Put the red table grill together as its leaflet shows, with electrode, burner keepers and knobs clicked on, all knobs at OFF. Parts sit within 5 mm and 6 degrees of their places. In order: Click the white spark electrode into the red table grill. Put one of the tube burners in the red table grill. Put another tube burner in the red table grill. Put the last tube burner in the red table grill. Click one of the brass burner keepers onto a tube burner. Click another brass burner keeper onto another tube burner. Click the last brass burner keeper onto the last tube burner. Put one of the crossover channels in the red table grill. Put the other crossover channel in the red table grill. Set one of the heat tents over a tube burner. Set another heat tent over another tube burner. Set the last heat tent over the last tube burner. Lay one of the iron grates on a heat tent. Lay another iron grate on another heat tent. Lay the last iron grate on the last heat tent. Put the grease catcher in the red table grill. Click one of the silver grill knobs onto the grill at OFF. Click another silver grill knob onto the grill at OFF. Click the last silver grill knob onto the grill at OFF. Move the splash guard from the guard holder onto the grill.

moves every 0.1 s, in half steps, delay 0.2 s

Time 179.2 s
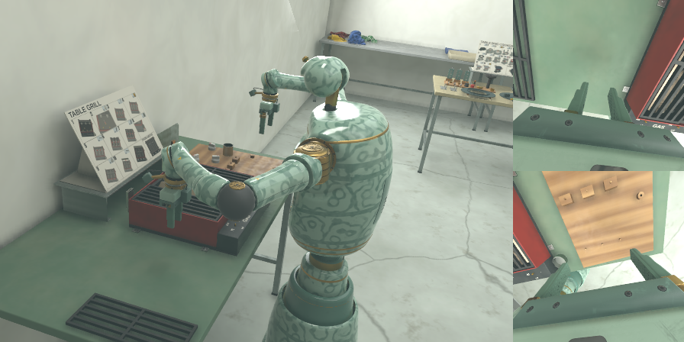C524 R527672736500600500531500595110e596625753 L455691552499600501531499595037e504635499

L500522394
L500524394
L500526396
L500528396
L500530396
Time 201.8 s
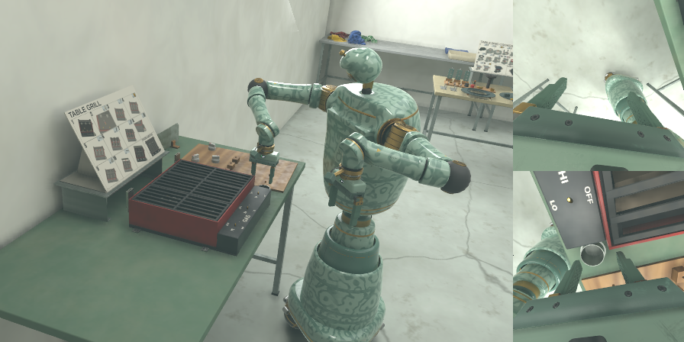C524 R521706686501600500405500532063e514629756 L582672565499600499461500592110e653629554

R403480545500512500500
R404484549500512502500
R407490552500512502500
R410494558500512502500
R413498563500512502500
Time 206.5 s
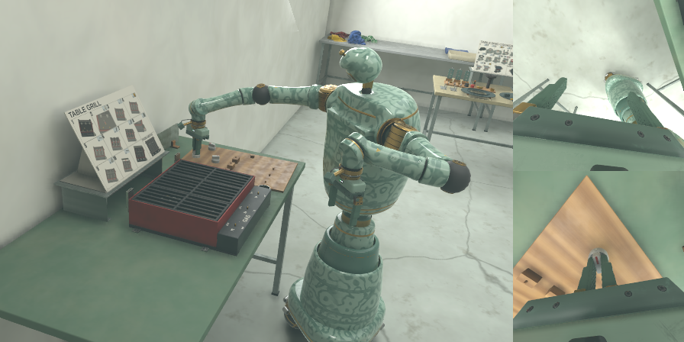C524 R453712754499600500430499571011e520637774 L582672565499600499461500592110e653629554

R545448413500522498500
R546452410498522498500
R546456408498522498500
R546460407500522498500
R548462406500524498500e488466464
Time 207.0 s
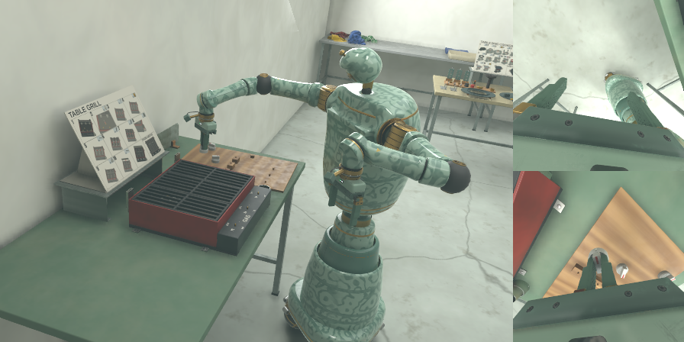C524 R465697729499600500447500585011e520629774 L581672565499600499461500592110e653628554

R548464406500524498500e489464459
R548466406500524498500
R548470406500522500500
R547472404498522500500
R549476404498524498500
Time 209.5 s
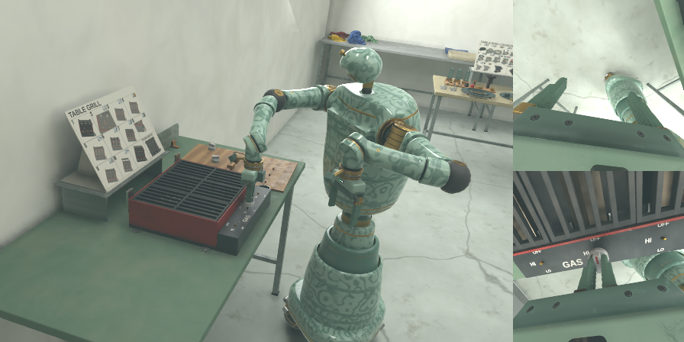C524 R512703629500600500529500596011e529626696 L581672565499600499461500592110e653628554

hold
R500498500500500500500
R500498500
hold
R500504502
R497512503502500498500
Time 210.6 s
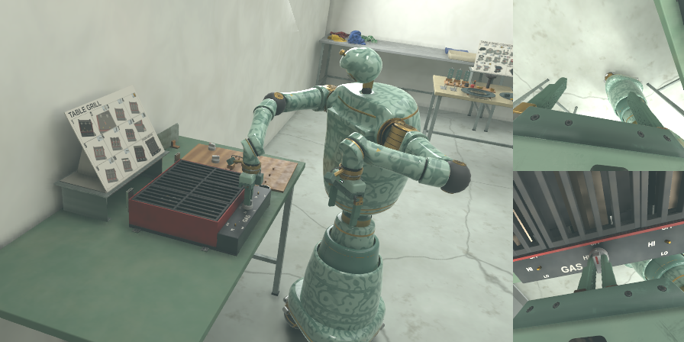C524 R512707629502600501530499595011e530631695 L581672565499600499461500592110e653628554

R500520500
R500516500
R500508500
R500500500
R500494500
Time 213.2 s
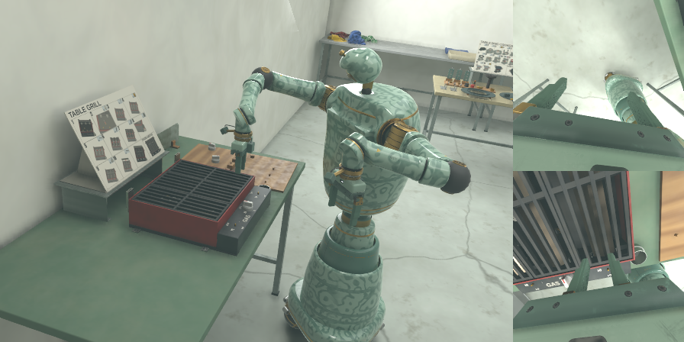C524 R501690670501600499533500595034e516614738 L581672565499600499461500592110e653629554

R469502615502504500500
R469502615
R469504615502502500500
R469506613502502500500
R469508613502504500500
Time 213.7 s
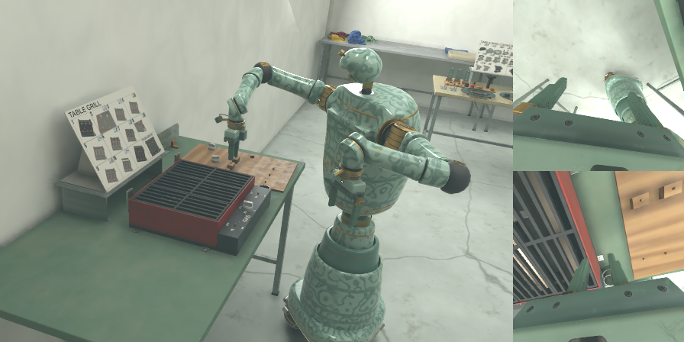C524 R492691703501600500535500594034e518615764 L582672565499600499461500592110e653629554

R469508613
R469510613502502500500
R469510613502502500500
R471512613500504500500e535518560
R470514611e536514554
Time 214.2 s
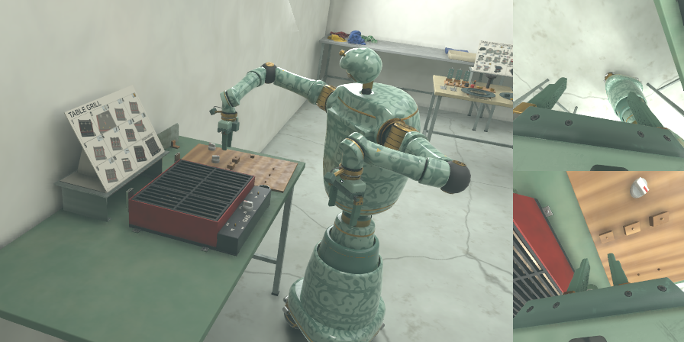C524 R485693729501600500537500593034e527621785 L582672565499600499461500592110e653629554

R470514611502502502500
R470514611502502502500
R470516609502504500500
R470520609
R470522609500502502500
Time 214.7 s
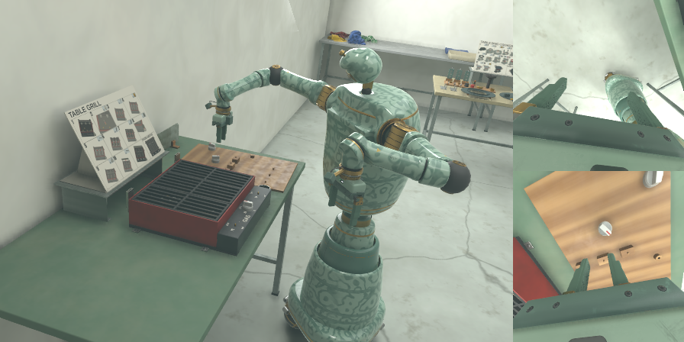C524 R476698761501600500540500592034e535626797 L582672565499600499461500592110e653629554

R470524609500502502500
R470526609500504502500
R471532602
R471538596502502502500e485510485
R477540576502502502500
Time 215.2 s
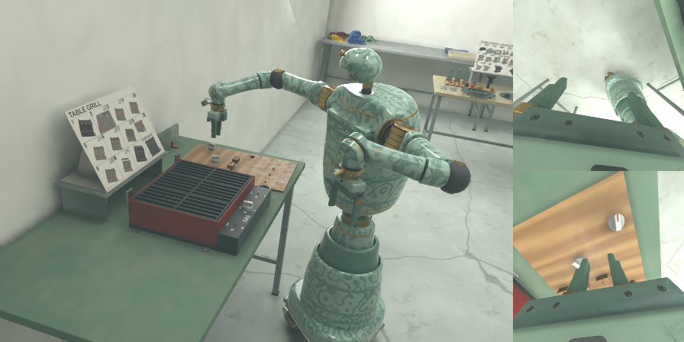C524 R470704787501600499541500591034e538630799 L582672565499600499461500592110e653629554

R485536546
R492528520
hold
R498502500
hold
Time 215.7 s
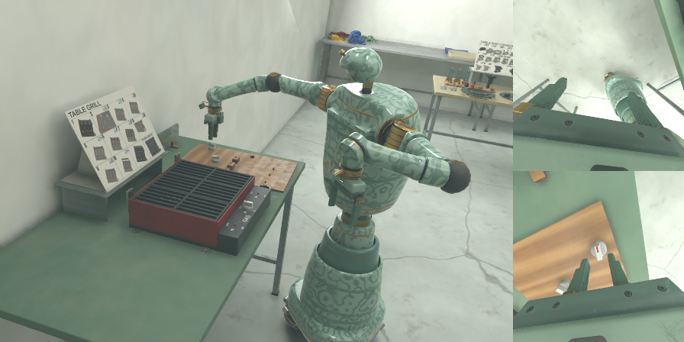C524 R466712799501600500542500591034e534633796 L581672565499600499461500592110e653628554

hold
hold
hold
R500498498
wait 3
R502514500
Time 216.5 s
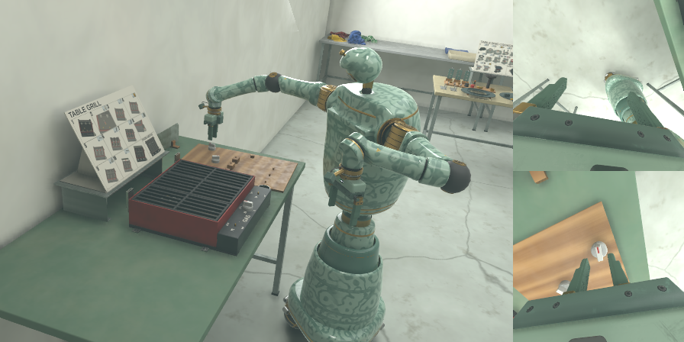C524 R466712798500600500542500591034e534633796 L581672565499600499461500592110e653628554

R502530502500502500500
R500540502
R500542502
R500536500
R500526500
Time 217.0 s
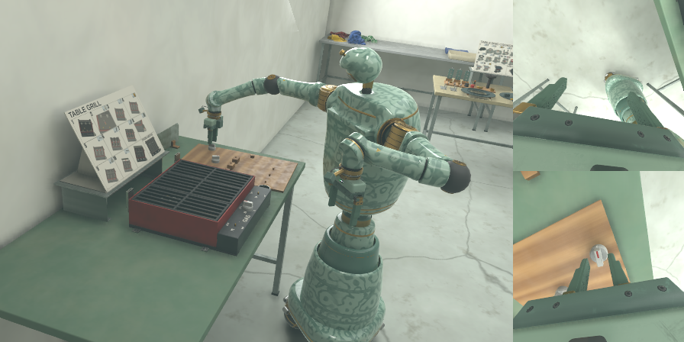C524 R466720799501600500543499590034e532637793 L581672565499600499461500592110e653628554

hold
hold
hold
R500504500498500500466
hold
hold
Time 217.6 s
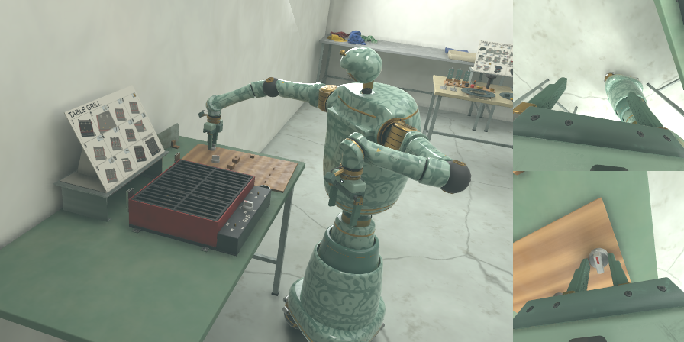C524 R466723799500600500543500590030e532638792 L582672565499600499461500592110e653628554

hold
R502500500
R503482497
R507460492
R524444468
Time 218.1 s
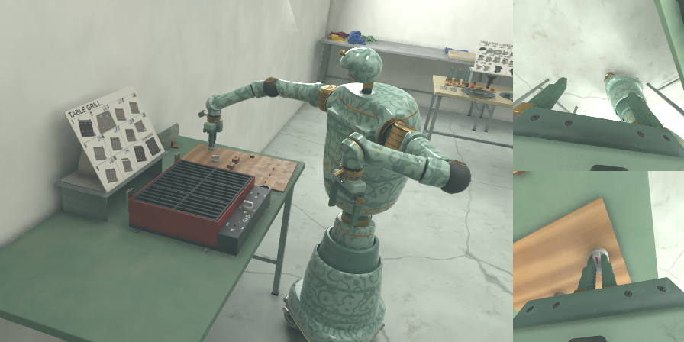C524 R466722798500600500543500590011e532638793 L581672565499600499461500592110e653628554

R540442440500498500500
R552450419
R559460410500496498500
R560466406
R559470404500496498500
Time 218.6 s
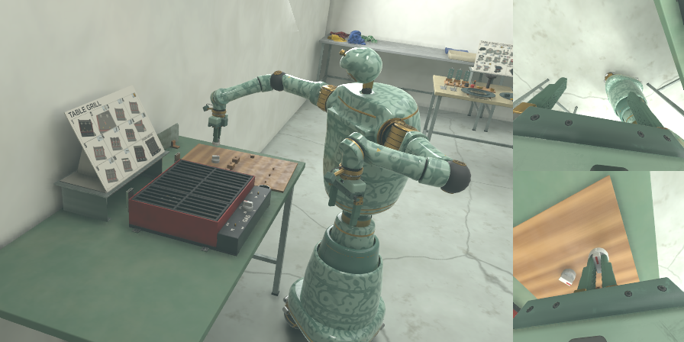C524 R475710785499600500542500591011e542631803 L582672565499600499461500592110e653628554

R559474404e503490503
R559476404499498496500e495484497
R557478402499496496500
R556480400500496498500
R554480397
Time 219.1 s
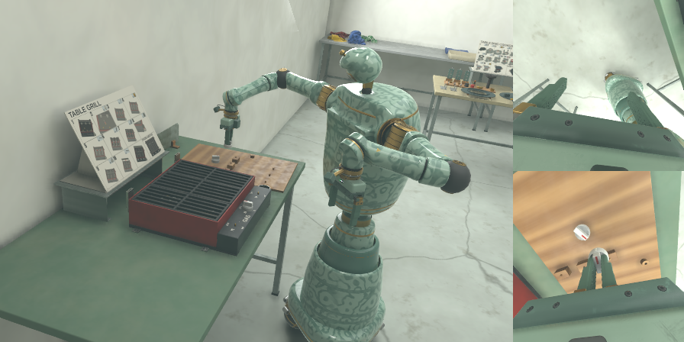C524 R490702760500600500540500592011e543629804 L582672565499600499461500592110e653628554

R554480397498496498500
R552482397
R552484397500496498500e451470443
R549484395
R547484392498496500500
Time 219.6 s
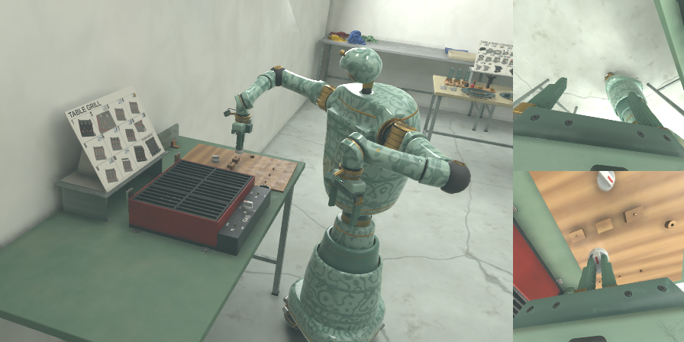C524 R503697733500600500537500593011e533624794 L582672565499600499461500592110e653629554

R545486392
R545488392498496498500
R540488389
R538490388500498498500
R533490387500496498500
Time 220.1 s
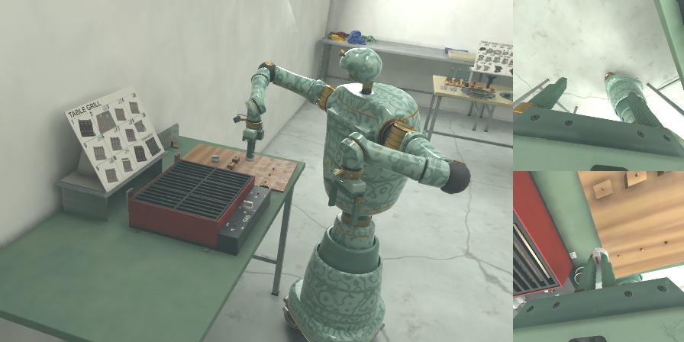C524 R514694705500600500534500594011e520616770 L581672565499600499461500592110e653629554

R529494386498496500500
R525500384498496500500
R519508388
R512522395498498498500
R508538410
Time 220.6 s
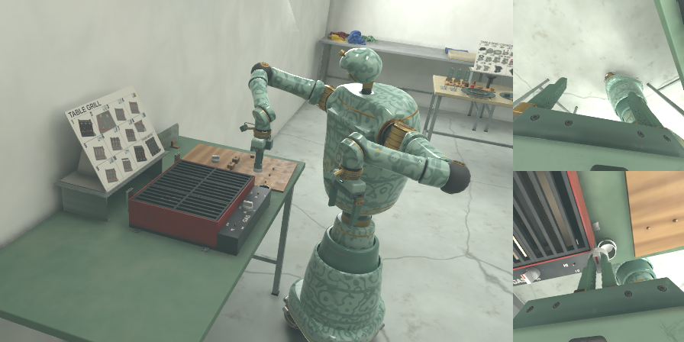C524 R521693676501600501531499595011e516614740 L582672565499600499461500592110e653629554

R502544444496498501500
R499540478
R499524496
hold
hold
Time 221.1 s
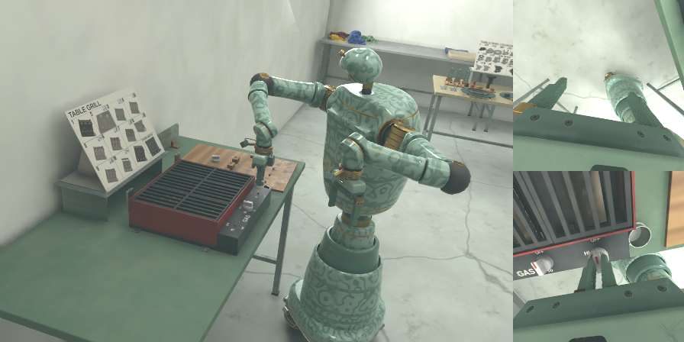C524 R522702660501600500530500595011e516621727 L581672565499600499461500592110e653629554

hold
R500510500
R500520500502500498500
R500526500
R500526502500500500500
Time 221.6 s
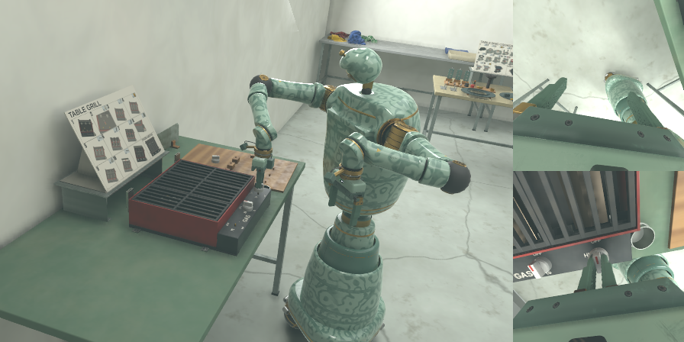C524 R522705660501600500530500595011e516622727 L582672565499600499461500592110e653629554

R500524500
R500522500
R500522500
R500520500
R500514500
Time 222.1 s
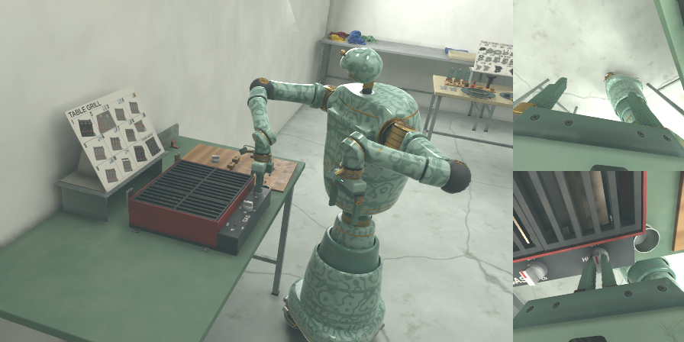C524 R522708660501600500530500595011e516625726 L582672565499600499461500592110e653629554

R500506500
R500500500
R500494500
hold
R500492500
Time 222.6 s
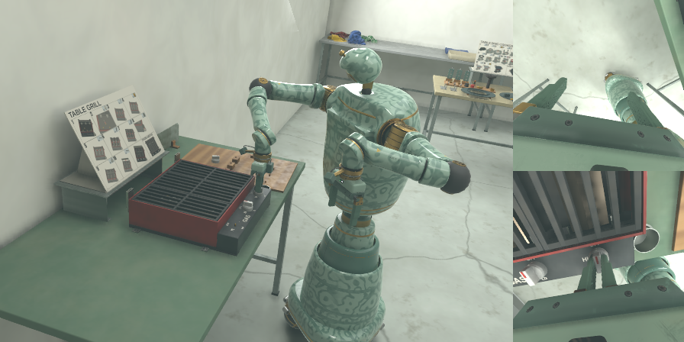C524 R522708660501600500530500595011e515624726 L581672565499600499461500592110e653629554

hold
hold
R500492500500500500517
hold
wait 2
R502492502
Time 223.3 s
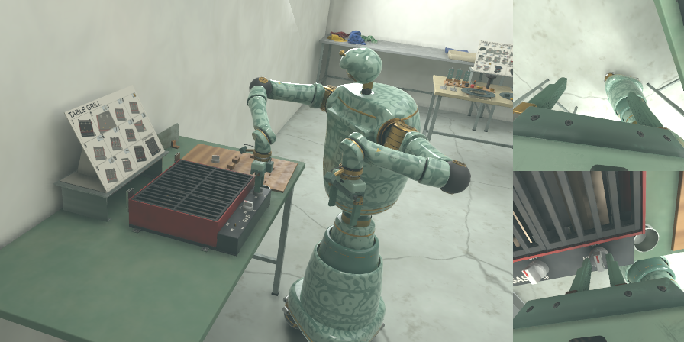C524 R522706660501600500530500595028e515624726 L582672565499600499461500592110e653629554

R502474502
R501460514
R502456540
R503458571500498500500
R501466594500496500500
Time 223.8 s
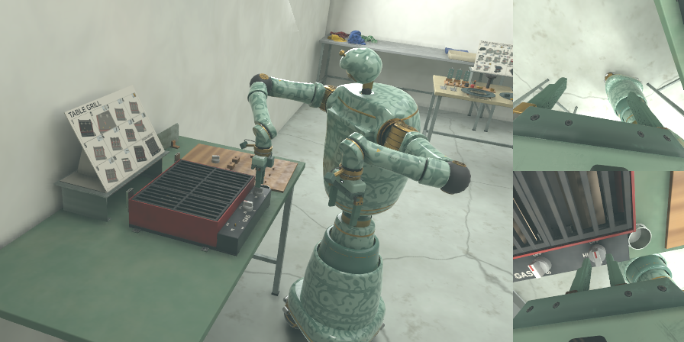C524 R522698666501600500530500595028e515619731 L581672565499600499461500592110e653629554

R502476608502496500506
R503482612502496500500
R505484611502496500500
R506488613502496500500
R506490615
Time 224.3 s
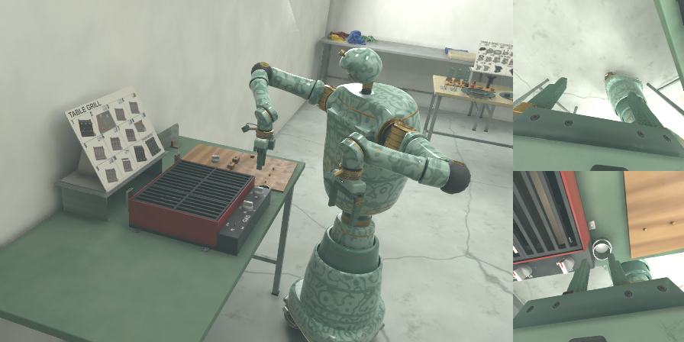C524 R523693690501600499527501596034e517614758 L581672565499600499461500592110e653629554

R506492615502496500500
R508494615
R508496615504496499500
R508496615504496499500
R510498614502496500500
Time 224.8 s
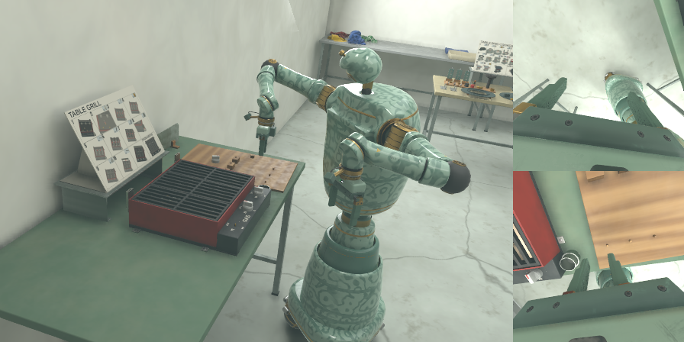C524 R525691720500600499523501597034e531618790 L582672565499600499461500592110e653629554

R514500616502496500500
R514502616
R516502613504496499500
R516504613
R518506615504496499500
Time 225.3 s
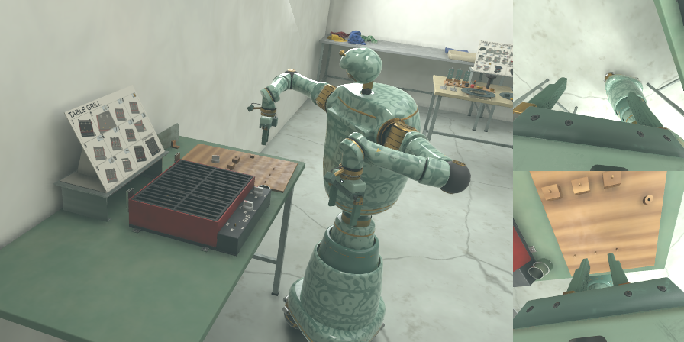C524 R529690752500600499519501598034e560636814 L582672565499600499461500592110e653629554

R522508614502496500500
R524510613502496500500e618558506
R526514613504496499500e609556495
R527518607e596548488
R528524602504498499500
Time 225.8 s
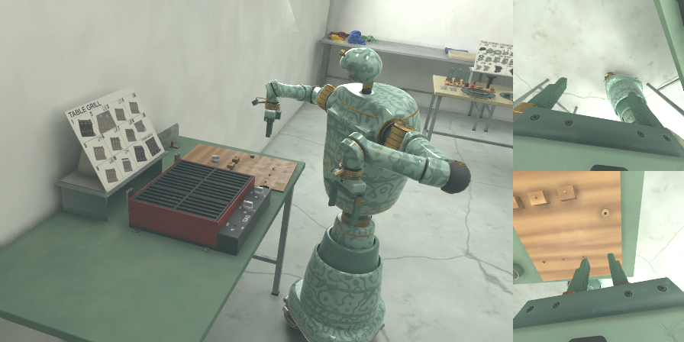C524 R535693780500600499516501599034e592653818 L582672565499600499461500592110e653628554

R526528582502498500500e566524484
R517528554502498500500e545514488
R510522527
R504512511
hold
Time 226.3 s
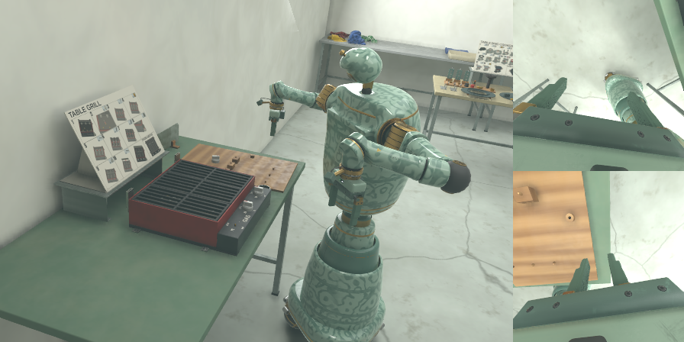C524 R540699795500600500515500599034e607660814 L582672565499600499461500592110e653628554

hold
R500498500
B501498503
B506495510
B513490521
B520485531
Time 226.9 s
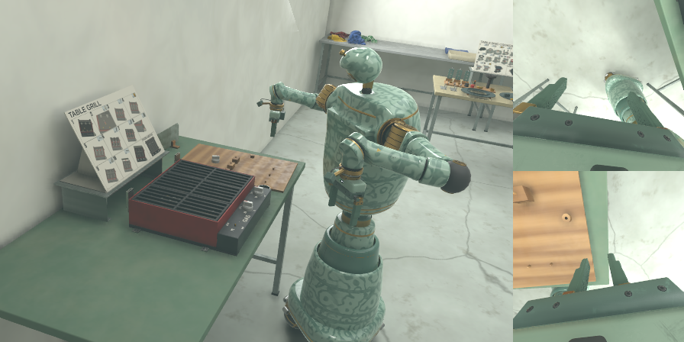C524 R538699795500600500513500599034e604660814 L582672565499600499460500592110e653628555

B525480540
B529477546
B532476551
B533475552
B532476551
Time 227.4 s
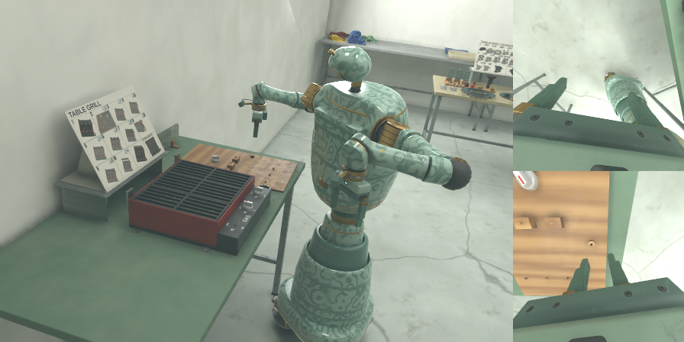C524 R507699784500600500499500600034e570660813 L585672563499600499447500585110e657628563

B530477547
B526480541
B520484532
B514489522
B507495511
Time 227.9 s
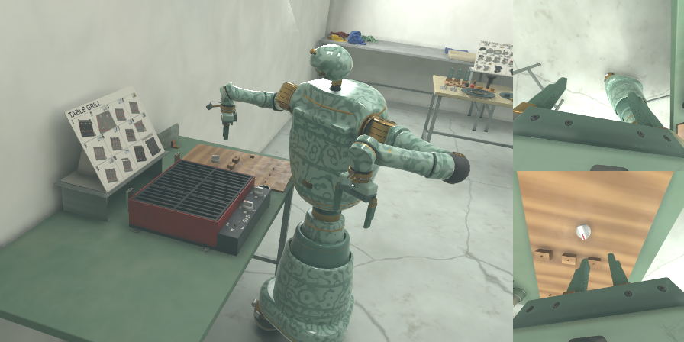C524 R476699766500600500483500599034e534660805 L588672561499600499434500575110e660628573

hold
hold
hold
hold
hold
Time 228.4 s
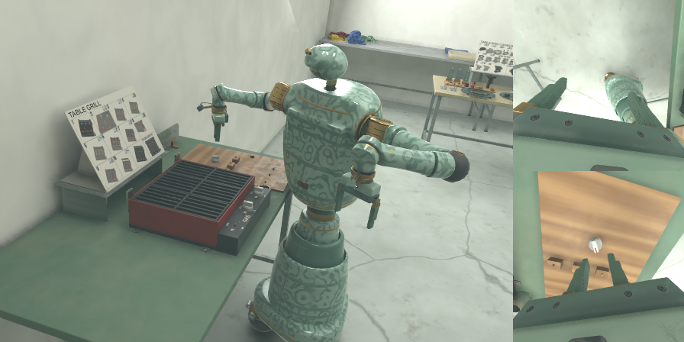C524 R473699764500600500481500598034e530660804 L589672560499600499432500574110e660628574

hold
R502514498
R501532494
R502548491500498500500e505508497
R502556489e504498501
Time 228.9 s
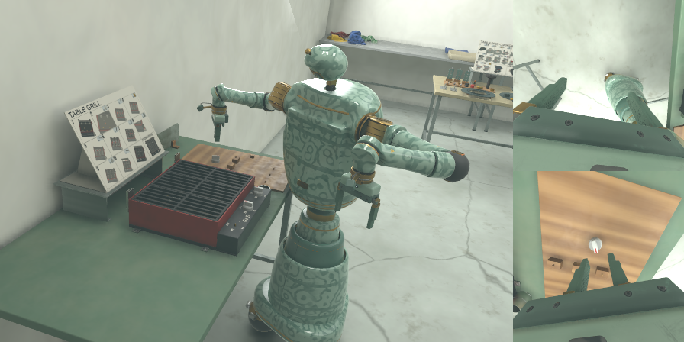C524 R473702763500600500481500598034e531662803 L589672560499600499432500574110e660628574

R502548491e502500500
R501532494e502502500
R502514498e502500500
R502504500
hold
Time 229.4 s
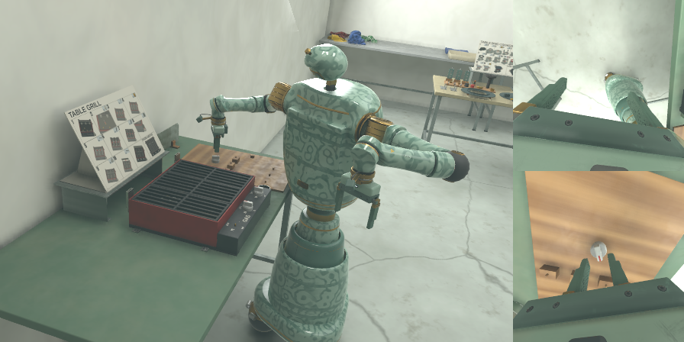C524 R473712761500600500480500598034e531661803 L589672560499600499432500574110e660628574

hold
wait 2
R500500502
R498500502
hold
hold
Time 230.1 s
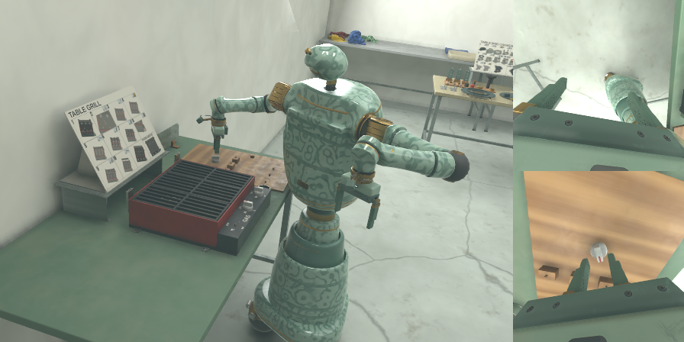C524 R473713761500600500480500598034e532662803 L589672560499600499432500574110e660628574

hold
R502512502500498498500e498494502
R502526502e499490504
R500536502500498500500e499486506
R500538500e499490504
R500532502e498494502
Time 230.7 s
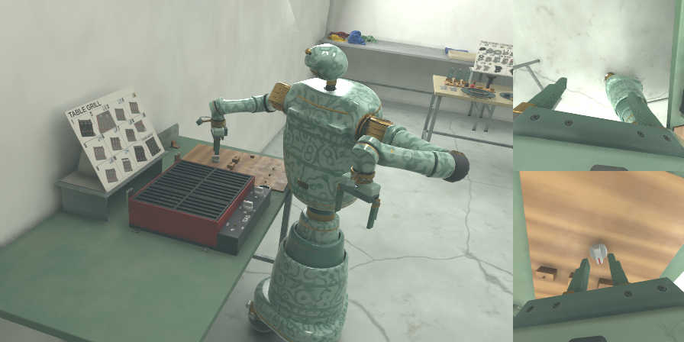C524 R474717761501600500479501598034e531660804 L589672560499600499432500574110e660628574

R500522502e498494502
R500510500
hold
R500502500
hold
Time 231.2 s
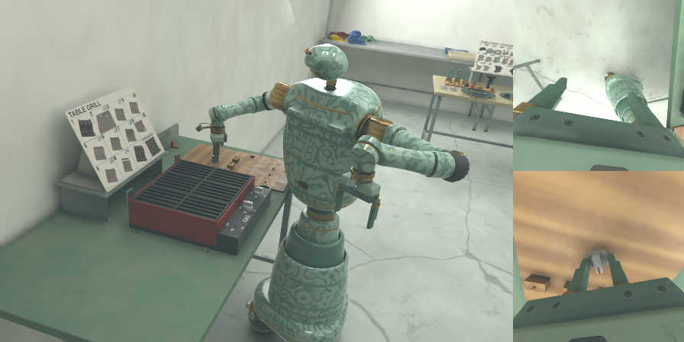C524 R474722761501600500479501598034e530658804 L589672560499600499432500574110e660628574

R500502500500500500466
hold
hold
hold
R500500500
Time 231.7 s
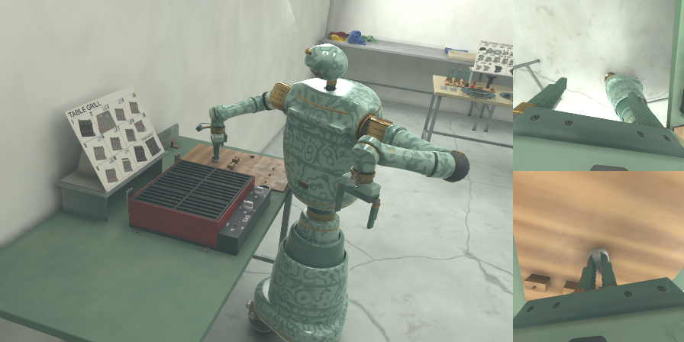C524 R474722761501600500479500598011e530658805 L589672560499600499432500574110e660628574

R500482498500498500500e495480507
R499462488500494500500e482458512
R502442463500484500500
R503434438500474500500
R504438422500466500500e433466492
R505448417500462500500e425474483
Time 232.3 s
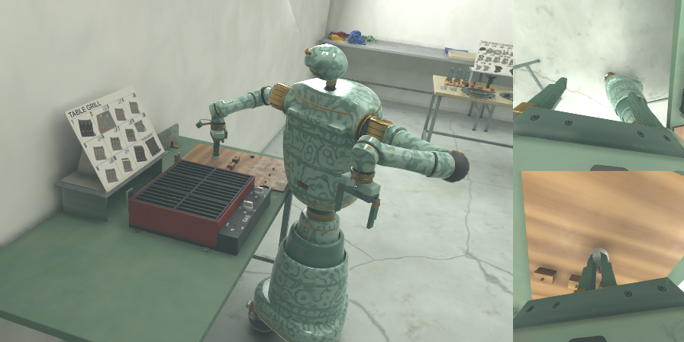C524 R474713756500600500471500596011e523649806 L589672560499600499432500574110e660629574

R506456415500462498500e417474477
R508460414498462498500e415474467
R510464414498460500500e416474461
R510466414498462500500e414470453
R513470416500462500500
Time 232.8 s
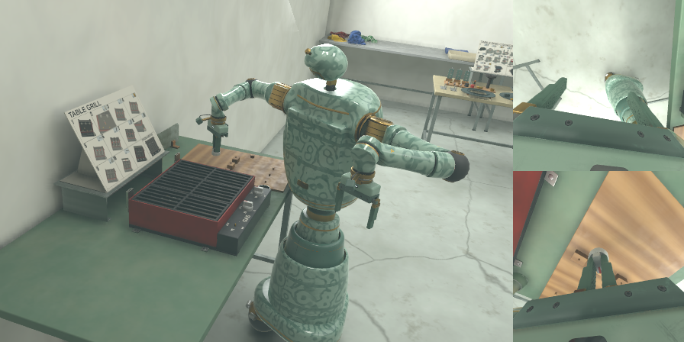C524 R475701735501600500440500580011e502642799 L589672560499600499432500574110e660628574

R513470416500462500500
R513472416498462500500
R515474415498462498500
R515474415498462498500
R515476415498462500500
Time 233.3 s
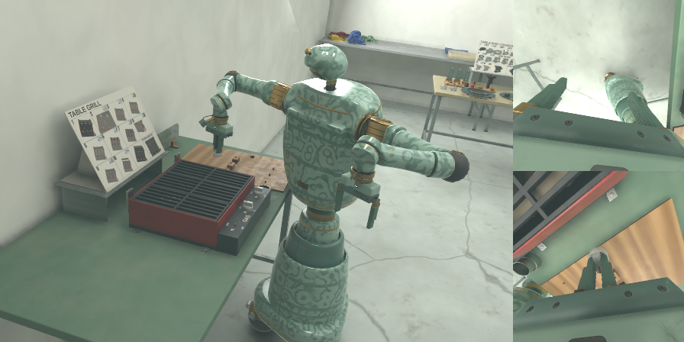C524 R478693712500600500416500555011e480631782 L589672560499600499432500574110e660628574

R515478415498462500500e448454411
R517480417498462500500
R517480417498462500500
R519480416498462500500
R519482416500462500500
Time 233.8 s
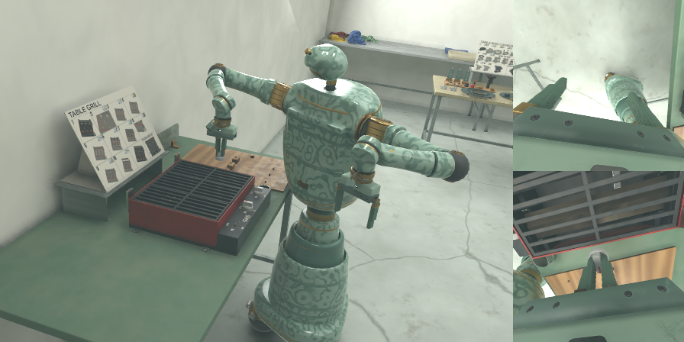C524 R482688690500600500403500523011e467620757 L589672560499600499432500574110e660628574

R517484415498462500500
R519486414498462498500
R519486416498462498500
R519488418498462500500
R519490418498462500500
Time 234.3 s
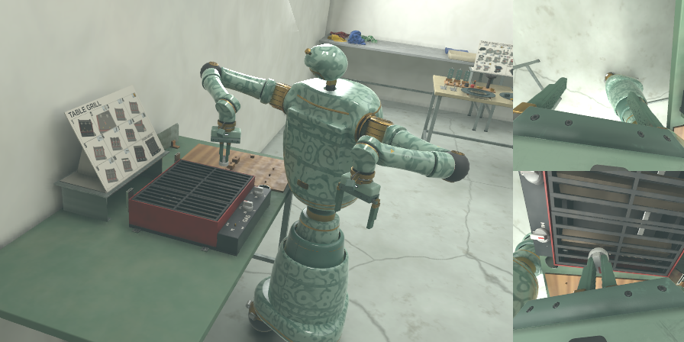C524 R487683666501600501401501484011e463615732 L589672560499600499432500574110e660628574

R519490418498462500500
R519492418498462500500
R519494416498462500500
R519498416498462500500
R519500418498462500500
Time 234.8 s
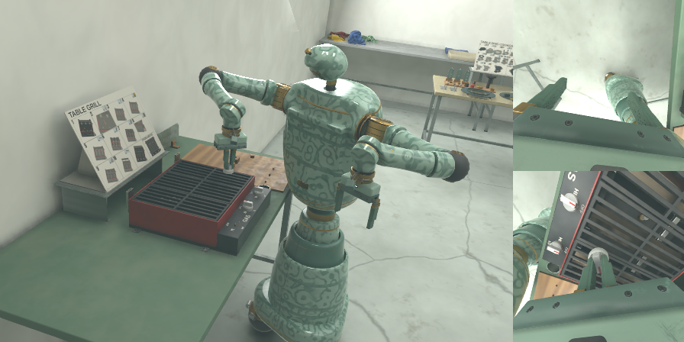C524 R492682646501600501411501454011e466616710 L589672560499600499432500574110e660628574

R519502418498462500500
R519504418498462500500
R519508418497462503500
R519514418497462503500
R519520418498462500500
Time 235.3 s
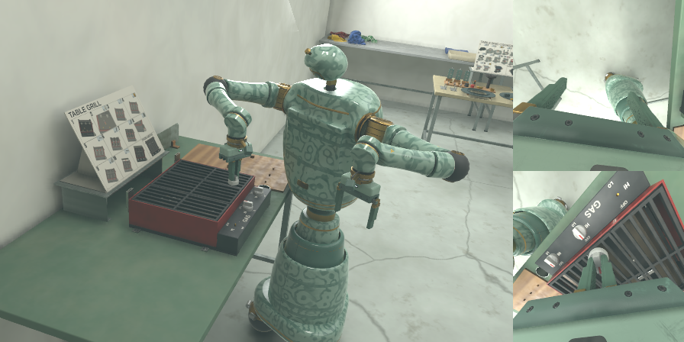C524 R498682624501600501432502426011e474621689 L589672560499600499432500574110e660628574

R519530418498462500500
R518542421498462500500
R514560432497468503500
R511572447497474503500
R506564468496484501500
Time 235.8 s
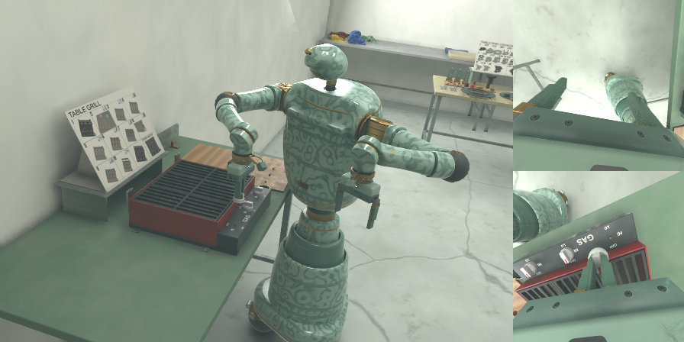C524 R503690603501600501462502408011e489633671 L589672560499600499432500574110e660628574

R499544486498494500500
R493522497
hold
hold
hold
